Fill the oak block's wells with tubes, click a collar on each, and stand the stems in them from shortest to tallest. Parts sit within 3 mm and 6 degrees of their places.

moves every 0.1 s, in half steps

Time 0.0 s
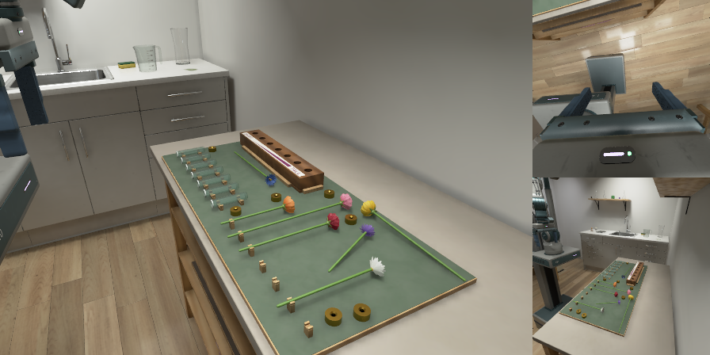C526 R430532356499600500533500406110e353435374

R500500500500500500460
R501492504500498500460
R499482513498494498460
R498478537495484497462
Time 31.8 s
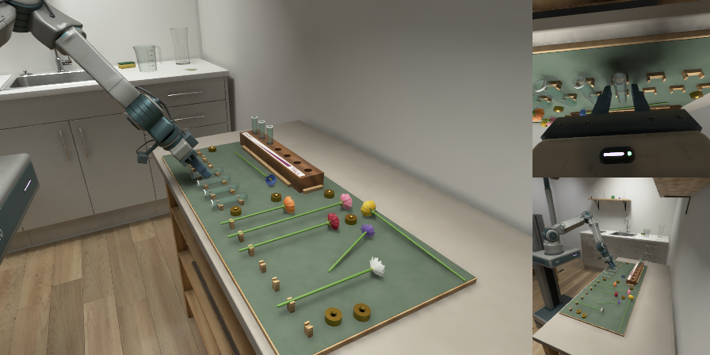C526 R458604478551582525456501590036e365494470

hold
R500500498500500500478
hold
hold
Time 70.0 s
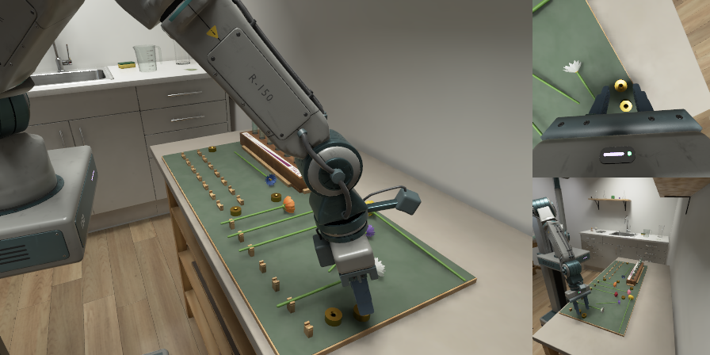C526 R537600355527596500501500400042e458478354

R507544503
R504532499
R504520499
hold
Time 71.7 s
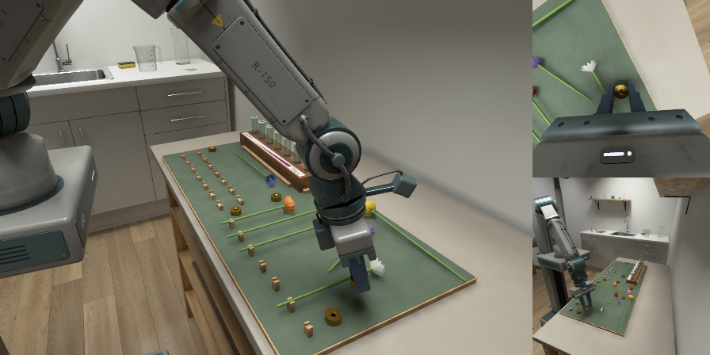C526 R537594364527596502505501400025e459476357

R490438613504486501500
R489446625504484501500
R488452632504484501500e492468547
R488460632504484501500
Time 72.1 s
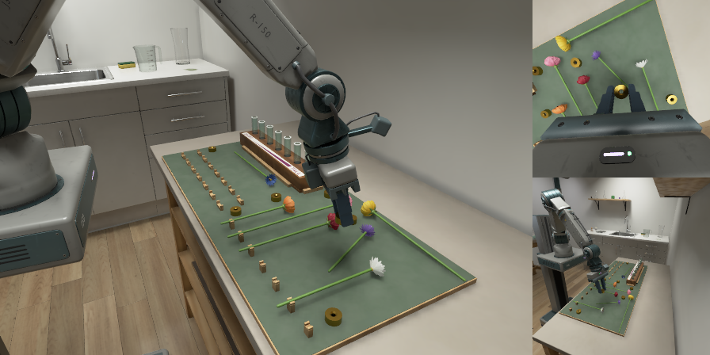C526 R534583391526596508516504401025e456467368

R488464632505482503500
R487468634507480503500
R487472636506482501500
R487476636506482501500
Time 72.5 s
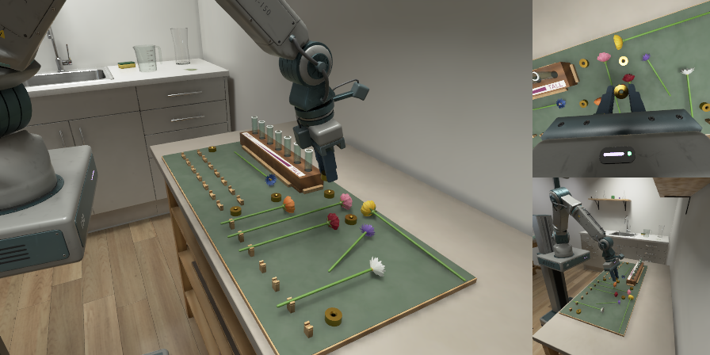C526 R532577416523596514528508404025e456464379

R489478636504482501500
R489484636504484501500e516512552
R487490636506484501500
R488500632504486501500
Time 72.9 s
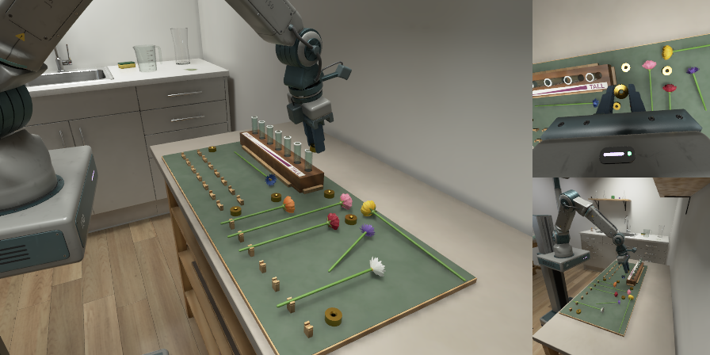C526 R529573449520596521541512409025e459466390

R490508621504490501500
R492520586502492502500
R496524546
R500516516502498500500
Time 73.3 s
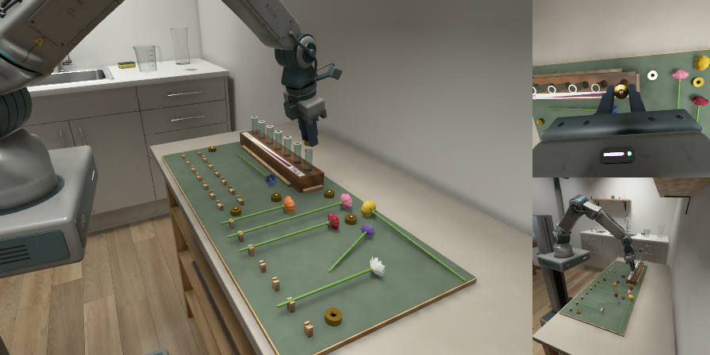C526 R528577465518596523545513412025e463471401

hold
hold
hold
hold
R500514500
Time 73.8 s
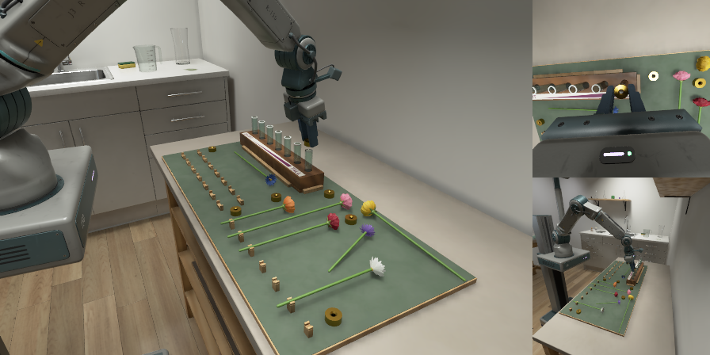C526 R528577465518595524545513412025e463472401

R502526500
R501524504
R497510507500500498500
R497504505498500498500
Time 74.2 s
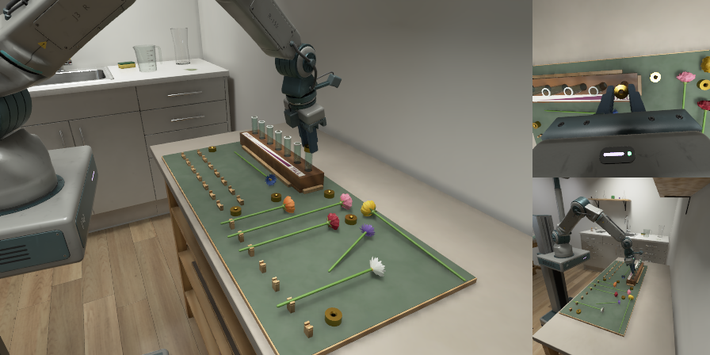C526 R528582466518595524545513412025e465474403

R500504500495500497500
R502506500486500493500
R500506498479500490500
R498510500484500493500
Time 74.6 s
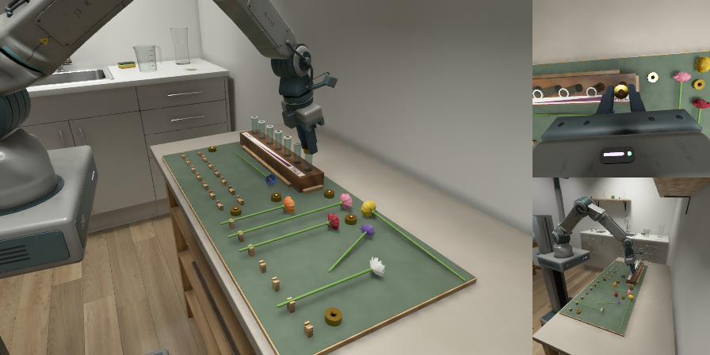C526 R528583466522596515546503411025e463472410

R500514498
R501508496
R500502500500500500500
R500502500
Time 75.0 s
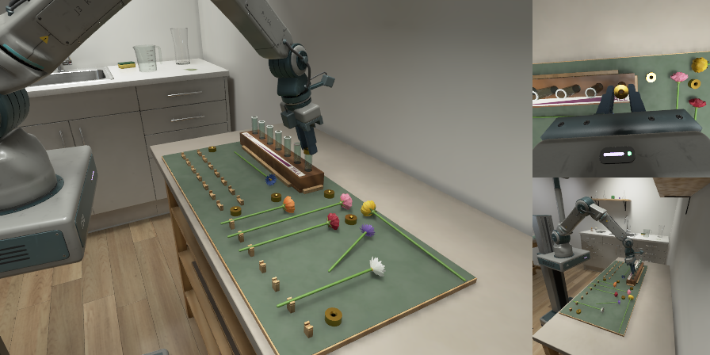C526 R528583466524596513546500411025e462472412

hold
hold
R500502500500500500516
hold
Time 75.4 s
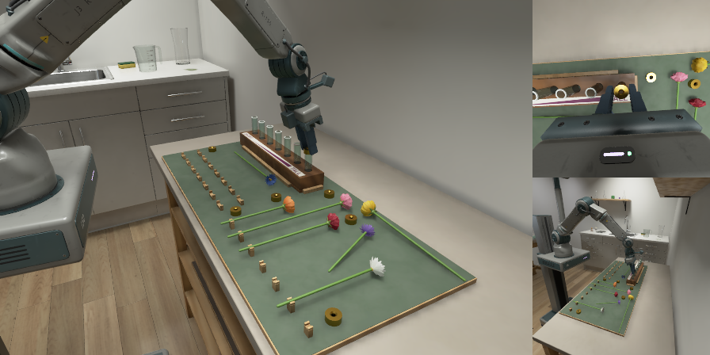C526 R528583466524596513546500411028e462472412

hold
hold
R500492498
R498480498
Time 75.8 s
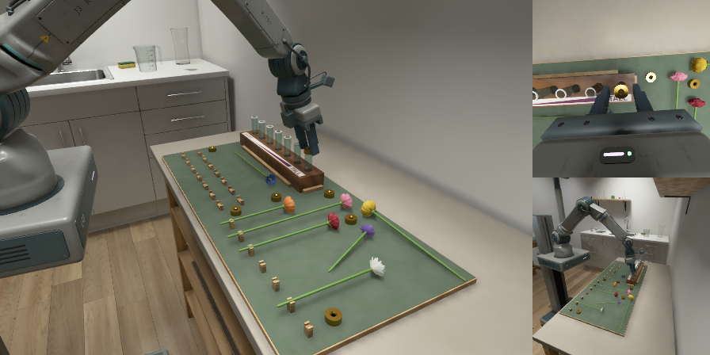C526 R528583466524596512546500411041e462472412

R494464483500502500500
R493452459
R492452426500504500500
R493468397500504500500e476462430
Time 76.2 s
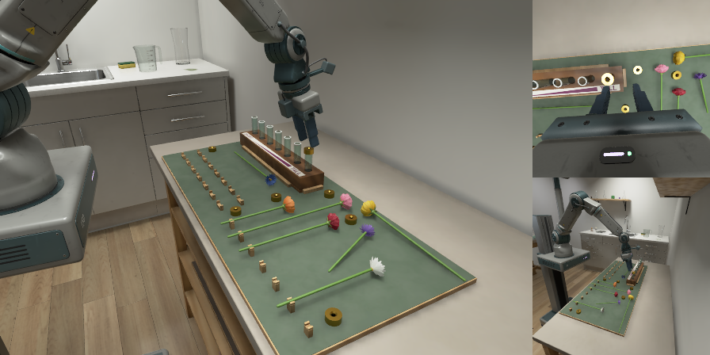C526 R526574457524596512544500410041e457465405

R494486380500504500500
R496498374500506500500
R497504376500506500500
R497510376500506502500
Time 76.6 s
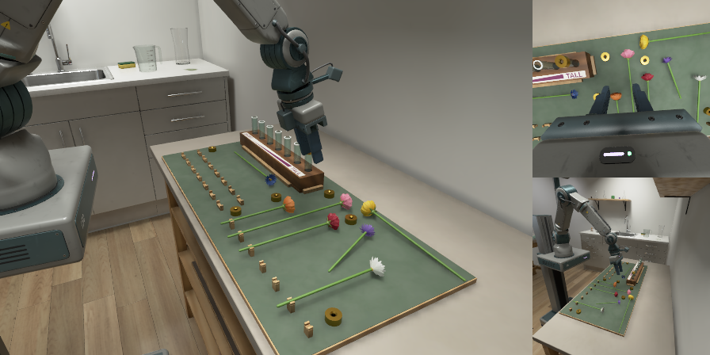C526 R525573428525596511540500409041e452459390

R497516376500508502500
R497520376500508500500
R497522378500508500500
R499524377500508500500e493512430
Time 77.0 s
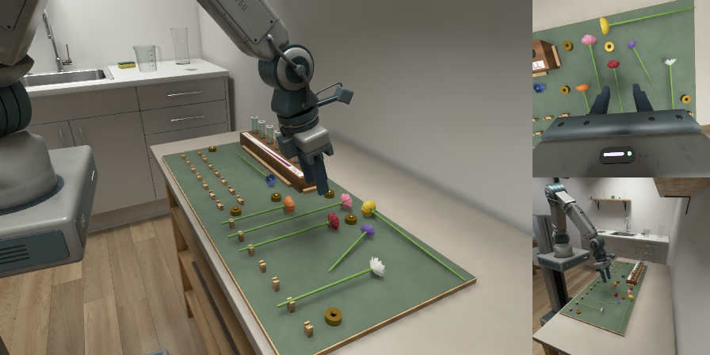C526 R525577404525596510536501407041e450459375

R499528377498506500500e494518428
R500530379498506500500
R500534381500506500500
R500538381500506500500
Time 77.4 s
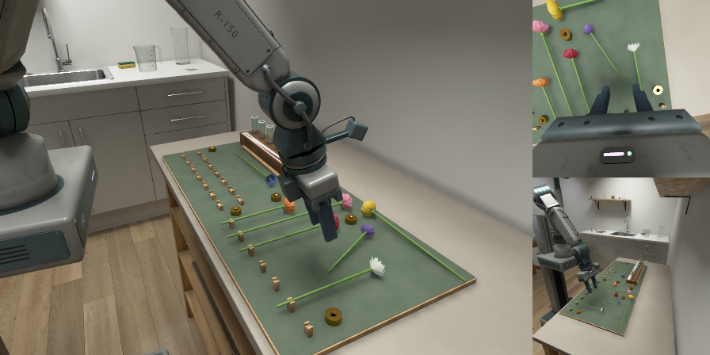C526 R524584375526596509531501405041e449464360

R499544385500506500500
R501550393500506500500
R502550416
R503544448500502500500
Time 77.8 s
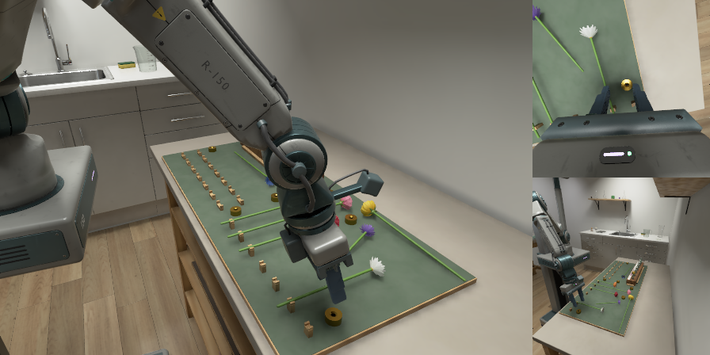C526 R525595355526596509528501404041e449473346

R503528477
hold
hold
hold
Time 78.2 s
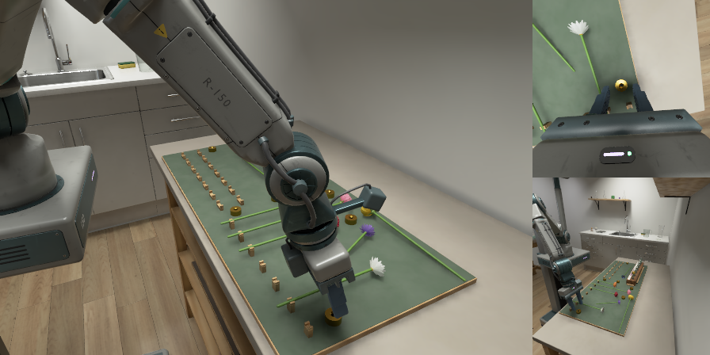C526 R525597353526596508527501404041e450476344

hold
R500500500
R500504500
R502516502
R504528501
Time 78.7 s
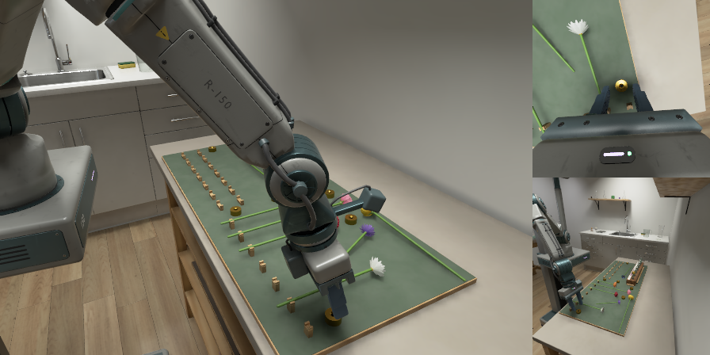C526 R525598353526596508527501404041e451476344

R504534501
R504534501
R504524501
R502516502
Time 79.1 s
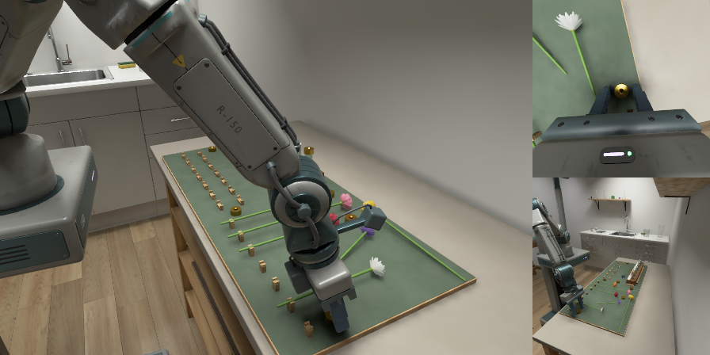C526 R526605353526596508527501404041e454481344

R500506500
hold
hold
R500500500500500500460
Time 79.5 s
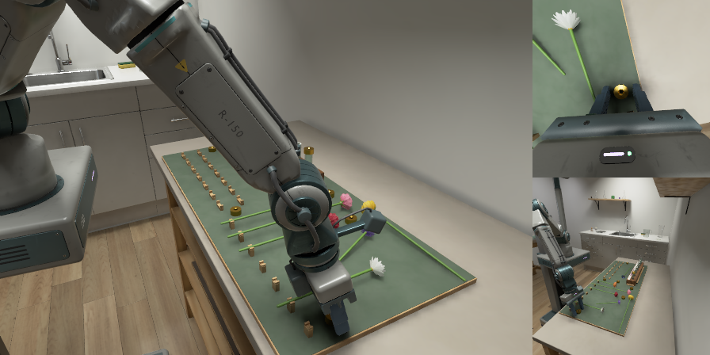C526 R526606353526596508527501404041e454481344

hold
hold
hold
R498492502
R498478502
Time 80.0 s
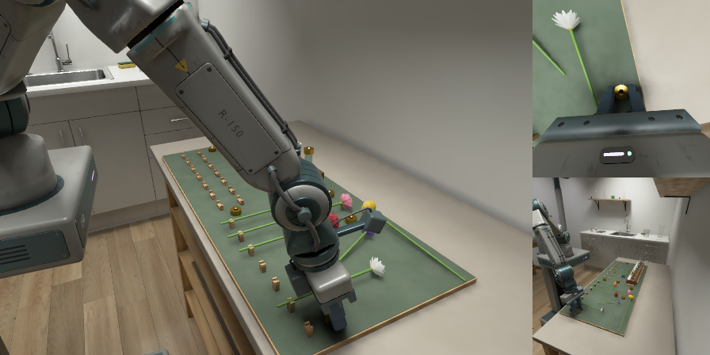C526 R526606353526596508527501404025e454481344

R500460516
R499444543
R497436579
R495438608502500502500e493448559
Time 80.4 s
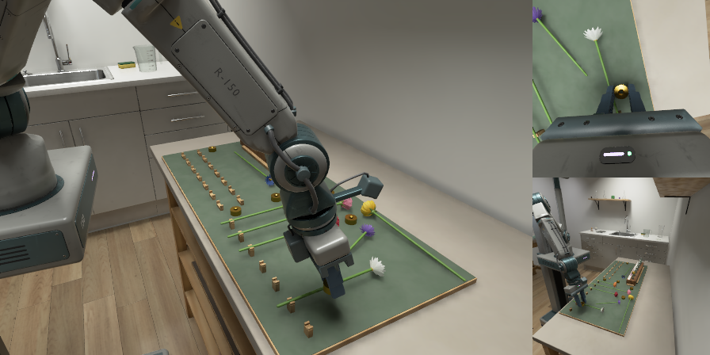C526 R526597360526596508527501404025e452472351

R494444622504500501500
R495452626504500501500
R496460630504500501500
R497464632504498501500
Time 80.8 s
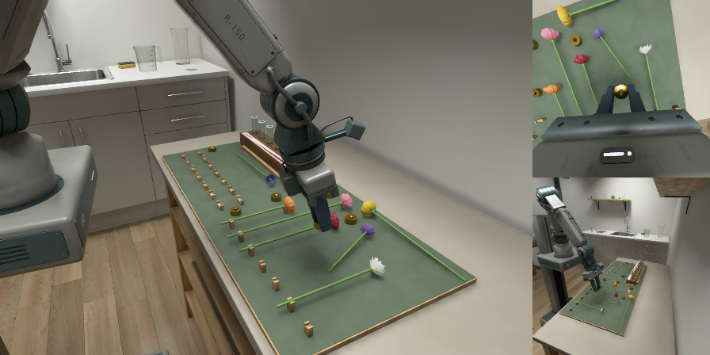C526 R525584389525596511527504404025e451463367

R497468632504498501500
R495470632505500503500
R495474634507500503500
R495476634e506498564
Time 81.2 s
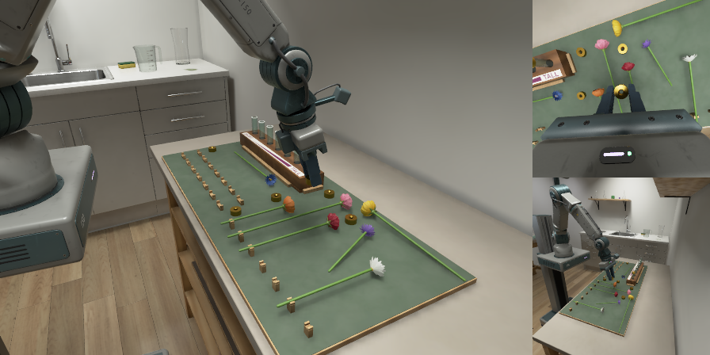C526 R524578418524596514527507404025e452460382

R495478634504498501500
R496482636504498501500
R497486636504500501500
R495490634504500501500
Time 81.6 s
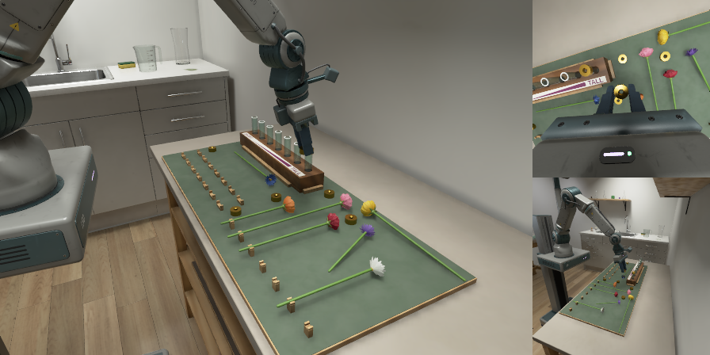C526 R523574447523596517528510405025e454461397

R494498630504500501500
R496506628504500499500
R496516603
R498522566502498500500
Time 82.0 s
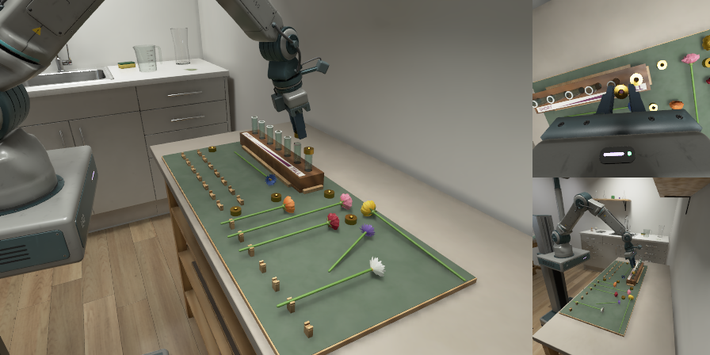C526 R522575474522596518528512405025e457466414

R499520531
R500510510502500500500
hold
hold
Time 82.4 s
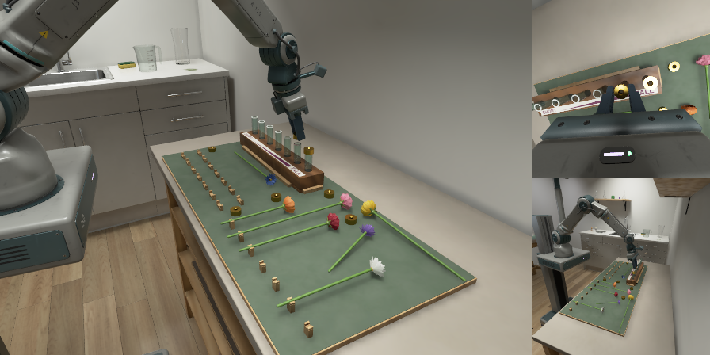C526 R522578478522595520528513405025e458469417

hold
R502500498
hold
R502500498
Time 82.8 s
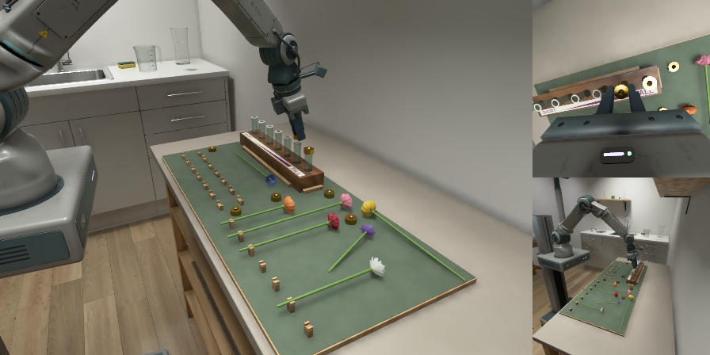C526 R522578478523595520528513405025e458469416

hold
hold
hold
R498514500
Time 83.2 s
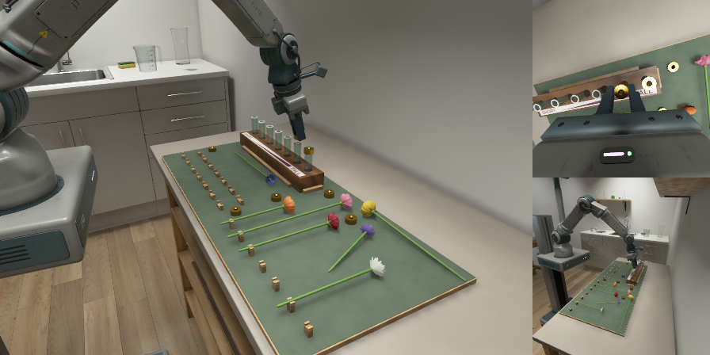C526 R522578477522595520528513405025e458469416

R498526500
R497522505
R497510507
R499504504498500498500
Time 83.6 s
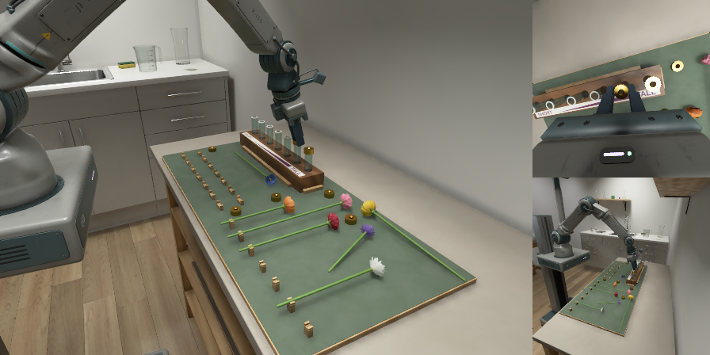C526 R522582478523595519528513405025e459471418

R500506502494500499500
R500506500485500497500
R500506498478500493500
R498510500484500493500
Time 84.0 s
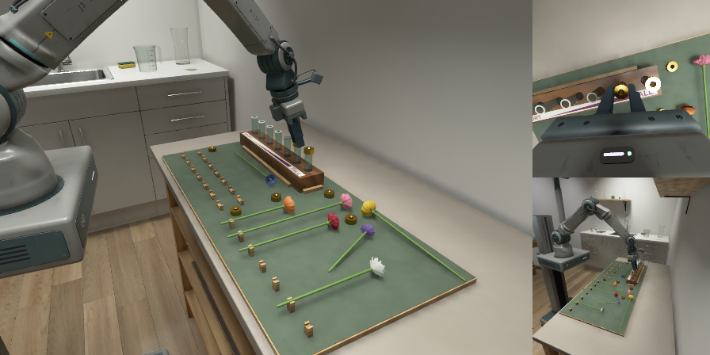C526 R522583479526596509529501404025e457471424

R500514500
R501508496e507506496
R500502498
hold
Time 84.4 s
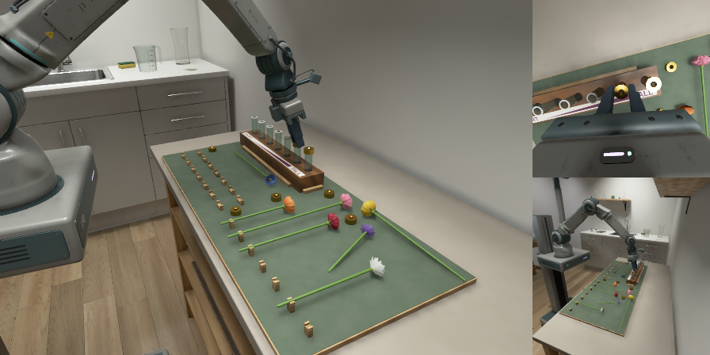C526 R522584478526596508529500404025e457472425

hold
R500502498498500500516
hold
hold
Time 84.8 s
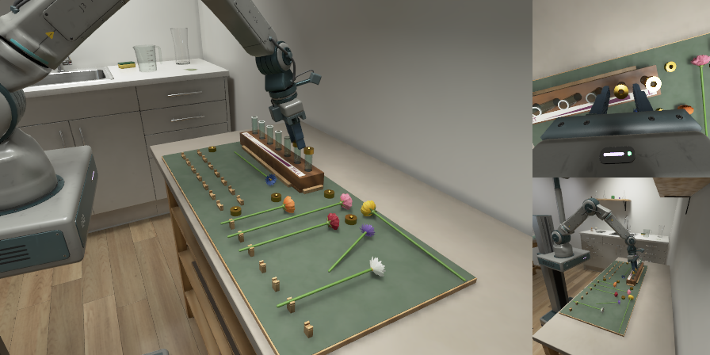C526 R522584478526596507529499404041e457472426

hold
R500492500
R498478500
R500462484502498500500
